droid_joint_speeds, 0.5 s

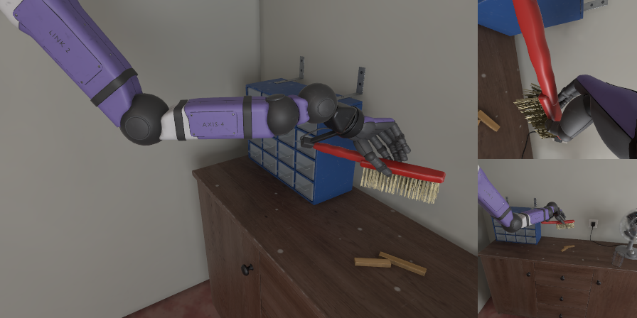R joints 32 26 73 -19 -42 -48, 622 -308 240, 33 -57 -75, 91 42 8, 30, tips 16 21 122, 21 66 123, 5 66 123, -13 59 119, -27 60 108. Torso joints 459. Camera 50 -705 579, 41 80 -44, 88 -48 -5

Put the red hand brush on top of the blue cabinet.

[0.00, 0.00, -0.03, 0.01, 0.03, -0.01, 0.84, 0.000, 0.000, 0.000, 0.000, 0.000, 0.000, 0.000, 0.000, 0.000, 0.000, 0.000, 0.000, 0.000, 0.000, 0.000, 0.066]
